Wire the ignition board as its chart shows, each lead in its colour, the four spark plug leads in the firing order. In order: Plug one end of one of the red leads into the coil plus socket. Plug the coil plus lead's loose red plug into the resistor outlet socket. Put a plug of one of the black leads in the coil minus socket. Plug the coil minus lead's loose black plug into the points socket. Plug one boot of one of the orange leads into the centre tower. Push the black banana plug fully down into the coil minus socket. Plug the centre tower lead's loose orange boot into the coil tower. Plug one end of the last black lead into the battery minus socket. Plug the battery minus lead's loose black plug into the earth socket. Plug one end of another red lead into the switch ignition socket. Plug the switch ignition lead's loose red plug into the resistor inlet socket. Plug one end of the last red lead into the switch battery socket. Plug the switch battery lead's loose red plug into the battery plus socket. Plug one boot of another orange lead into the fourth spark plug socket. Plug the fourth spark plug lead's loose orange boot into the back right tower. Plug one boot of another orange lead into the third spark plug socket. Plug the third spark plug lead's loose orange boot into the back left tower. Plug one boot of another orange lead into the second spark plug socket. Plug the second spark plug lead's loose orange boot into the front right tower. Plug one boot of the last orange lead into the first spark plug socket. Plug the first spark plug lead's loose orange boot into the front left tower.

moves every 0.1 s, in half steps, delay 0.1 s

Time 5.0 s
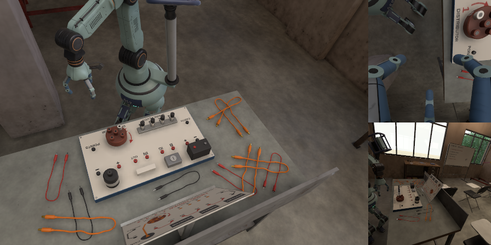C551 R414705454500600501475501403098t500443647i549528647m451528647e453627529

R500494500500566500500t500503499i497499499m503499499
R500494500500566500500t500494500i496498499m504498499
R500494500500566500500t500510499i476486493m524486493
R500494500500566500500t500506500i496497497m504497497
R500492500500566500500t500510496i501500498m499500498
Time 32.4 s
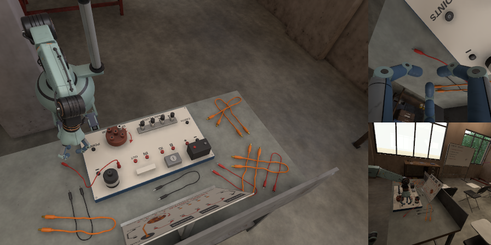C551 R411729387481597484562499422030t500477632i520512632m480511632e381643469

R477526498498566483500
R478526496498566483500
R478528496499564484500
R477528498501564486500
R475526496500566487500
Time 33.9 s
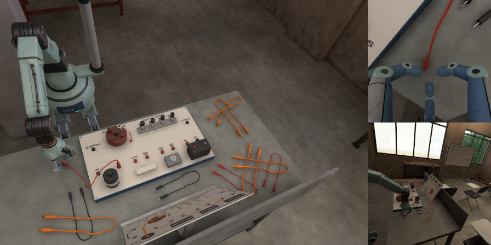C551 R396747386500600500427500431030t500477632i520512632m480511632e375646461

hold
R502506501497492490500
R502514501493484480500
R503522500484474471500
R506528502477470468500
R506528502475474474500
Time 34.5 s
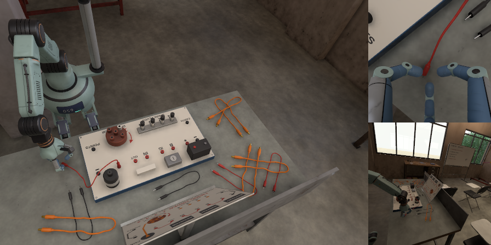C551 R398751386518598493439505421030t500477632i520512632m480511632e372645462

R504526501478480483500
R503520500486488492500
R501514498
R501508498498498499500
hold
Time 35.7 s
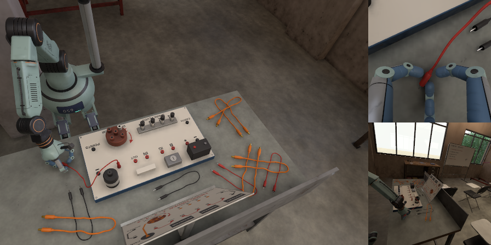C551 R399757385530594483450500413024t500480632i517510632m483510631e370644463

Rt500499500i499500500m501499500
Rt500502498i496498497m504498498
Rt500500499i498499499m501499499
Rt500502499i496498498m503498498
Rt500503499i495497498m504497498
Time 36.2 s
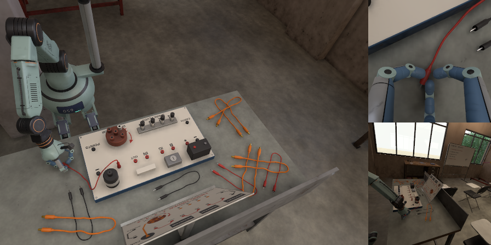C551 R399757385530594482450500413016t500483631i513508631m486508631e370644463

Rt500499501i502501501m498501501
Rt500500501i500500501m500500501
R500502500t500502500i498499500m502499500
Ri496498498m504498498
Rt500504499i496497498m505497498
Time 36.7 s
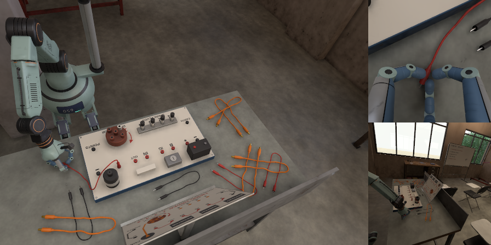C551 R399757385530594482450500413013t500484632i511507631m488507631e370644463

Rt500504498i497498498
hold
Rt500503499i499499500
Ri499500501m500499501
hold
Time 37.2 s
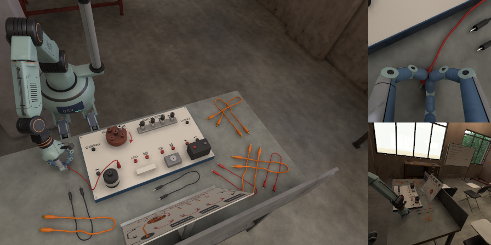C551 R399757385530594482450500413005t500487630i507504629m493506629e370644463

Rt500502500m500498501
hold
R502498501i499499500
R502494501
R500488500t500502499i498499499m501498499
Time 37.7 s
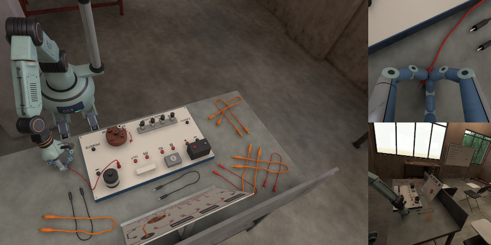C551 R399757385530594482450500413003t500488631i507504630m493505630e370644463

R500482500t500502500i497499499m503498499
R500478500t500502502i498500502m502499502
R500476500t500503502i498500502
R501476498t500504501i497499501m503499501
R501478498t500505500m504498500
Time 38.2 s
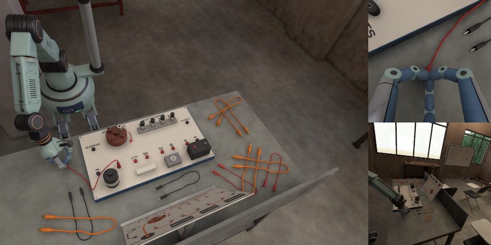C551 R399752385530594482450500413001t500491633i507503632m493504633e370642465

R500486500t500502498i497498498m503498498
Rt500503498i495497497m504497497
Rt500503497m505497496
R500500500
R499498502t500503498i496498497m504498497
R498498503t500501498i498499498m502499498
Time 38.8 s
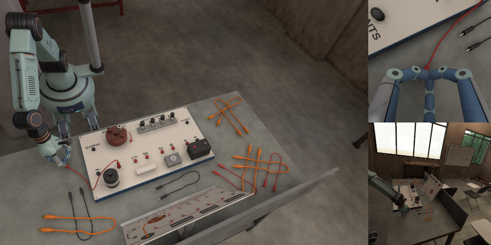C551 R399749385530594482450500413000t500492633i506503634m493504634e369641467

R496496505t500497499i503502499m497502499
R494494505t500499499i502501499m499501499
R492494507t500494500i506504500m494503500
R494494508t500498500i502502500m498501500
R494492508t500493500i507504500m493504500
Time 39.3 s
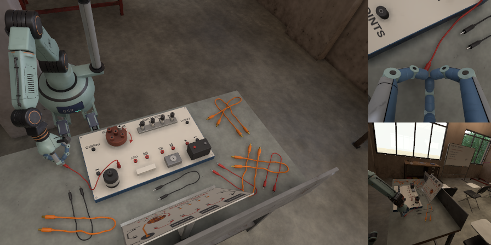C551 R398747387530594482450500413008t500488633i510506633m490506633e369640468

R494492508t500498500i502501500m498501500
R492494507t500493500i507504500m493504500
R492494507t500498500i502501500m498501500
R495494506t500494500i505503500m495503500
R496496505i504502500
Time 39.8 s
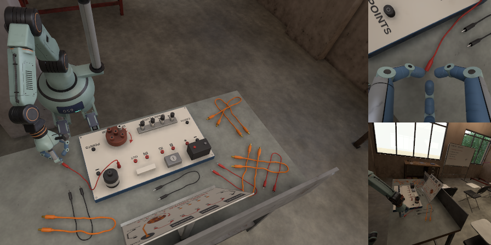C551 R396745389530594482450500413021t500481633i516509633m484509633e368638471

hold
R498498499
hold
hold
R508518493508500513500
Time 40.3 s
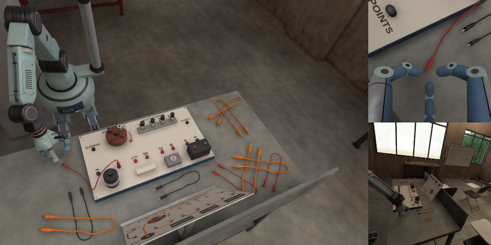C551 R396745389530594483450500413029t500477633i520511633m481511633e368638472

R516536485517498528500
R524554481522498537500
R523558480523498540500
R514544485514498528500
R505524494505500514500
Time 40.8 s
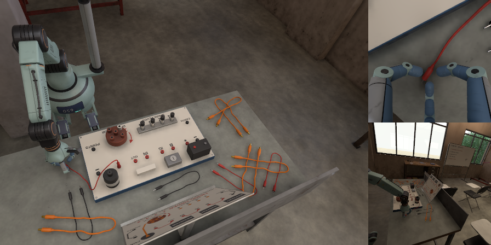C551 R399756385503600499452501413029t500477633i520511633m481511633e375648459

R502510501
hold
hold
hold
R500504500t500501500i499500500
R498508499t500503499i497498498m503498498
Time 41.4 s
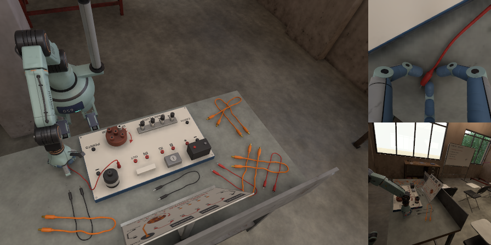C551 R399758385500600500451500413029t500477633i520511633m481511633e377651456

R500508500t500505500i496498500m504498500
R500506500i496498500m504498500
R500506500t500503501i497498501m504498501
Rt500503501i496498501m504498501
R500508500t500503501i496498501m504498501
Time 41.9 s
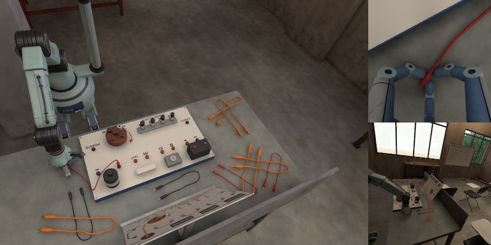C551 R399759385500600500451500413019t500483632i515509632m485509632e378651455

Rt500498500i496498500m499500500
Rt500499500i499500500m500499500
Rt500502499i498498498m503498498
Rt500504498i496497497m506497497
Rt500504498m506496497
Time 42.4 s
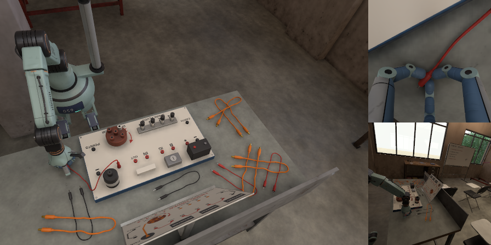C551 R399760385500600500451500413014t500483631i512507632m487508632e378651455

Rm504496498
Rt500503500
Rm502496499
R500504500
R500498500
R500490500
R500484500t500504498i499497499
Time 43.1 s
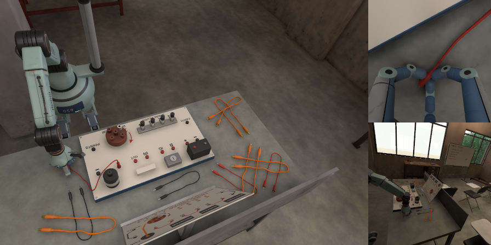C551 R399759385500600500451500413010t500484632i510506631m490507631e378651455

R500480500t500506497i498497499m503496498
R498478499
R498476499
R500476500
R500478500i499496499m502495497
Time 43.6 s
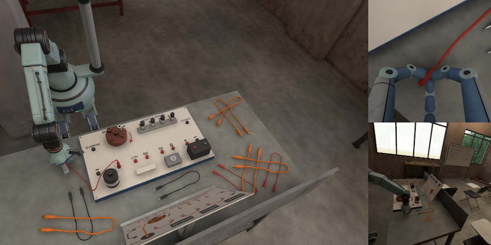C551 R399754385500600500451500413010t500484632i509506631m490506632e377649457

R500484500
R500490500
R500494500
hold
hold
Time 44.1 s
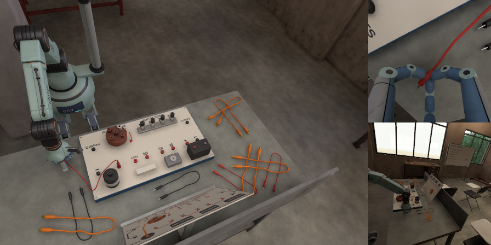C551 R399750385500600500451500413010t500484632i510506631m490506631e376648459

hold
R500490500496502495500t500509495i498495498m503493497
R502478501491506486500t500509494i497495497m504493496
R502462504484512478500
R505446504476516472500t500508495
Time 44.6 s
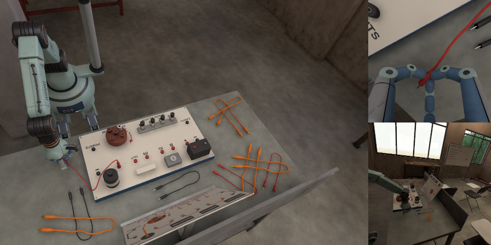C551 R400747385507600495448499414009t500485632i509506631m490506631e375646461

R506428505466520465500
R508416506460524460500
R511412506459526464500
R512418504460526470500
R519436504465524476500i498495498m503493496
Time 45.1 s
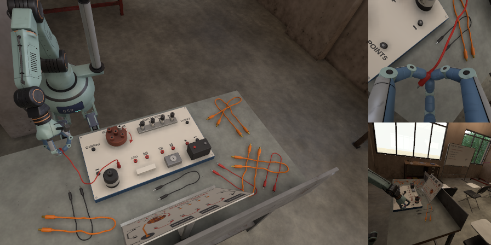C551 R403726385532585458430492429009t500485632i509506631m491506631e367633484

R526452505472522481500
R536470505478518486500
R546486505483514490500
R552494504484512491500
R555498504486510489500
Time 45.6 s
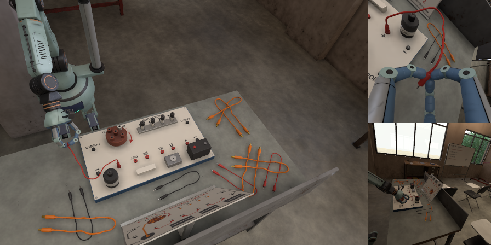C551 R412716386534567434417489446009t500485632i509506631m490506631e365629496

R558500506487508488500t500508494i499494498
R559500504487508488500
R559500504485508486500
R562500507485510486500
R571500506485512486500
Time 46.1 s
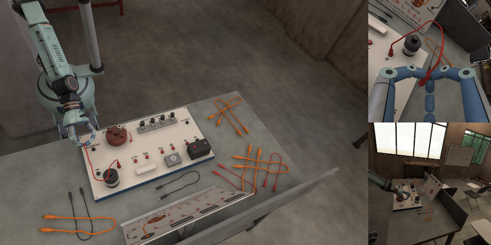C551 R428716387534554423411492455009t500484632i510505631m491506631e367630493

R582500504484516488500
R595502506481524488500
R607502508483532490500
R610510507486540492500
R602520507486546495500
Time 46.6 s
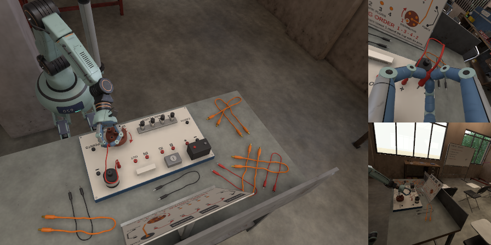C551 R452716388519539410403496478009t500484632i510505631m491506631e382636483

R585538506491554498500
R566554505498558503500
R545568504502556504500
R526572502505550504500
R513562500504540501500
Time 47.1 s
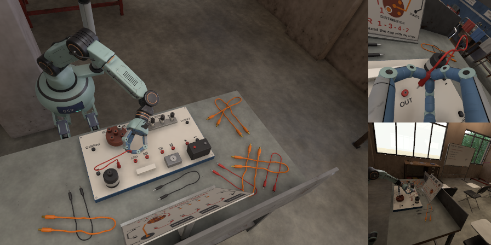C551 R470729389471536411404494528009t500484632i510505631m491506631e416660474

R508548499503528500500
R504532498501514498500
R500518500500504500500t500509494m502493497
hold
R501500498500500500500
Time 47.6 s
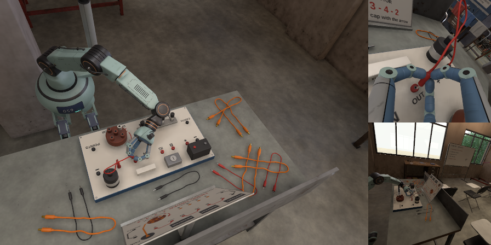C551 R471739389456538419411493545009t500484632i510505631m490506631e428677471

R501500498
hold
hold
R500502500
R501504498497500500500
R502506497496500502500
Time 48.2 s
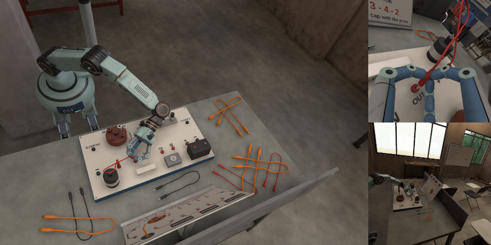C551 R471740389456538419411493545009t500484632i510505631m490506631e428678471

R500508497
R497510498499500502500
R497508498
R497508498
R498506499
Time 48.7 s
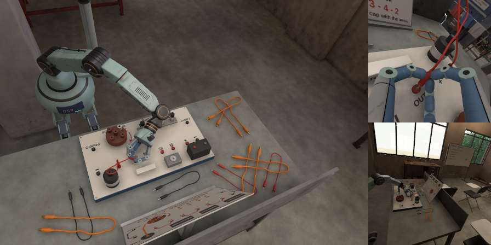C551 R471742388455536418411493545009t500484632i510505631m490506631e429680471

hold
R500504500
hold
hold
hold
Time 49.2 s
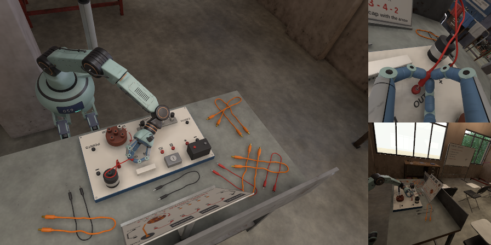C551 R471742388455536418411493545009t500485632i510505632m491506631e429680470

hold
hold
R504502505
R506500509m501494498
R506500509
R506502509t500507495i499496498m501495498
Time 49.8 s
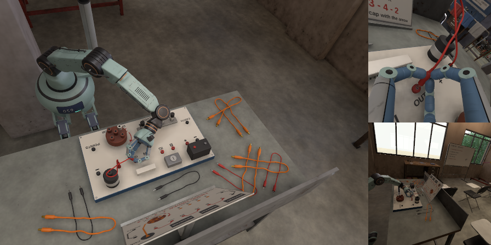C551 R471742389455536418411493545009t500485632i510505632m490506632e429680471

R507502510
R507502510
R506504509t500507496
R506504509i499496499
R504504508508500496500
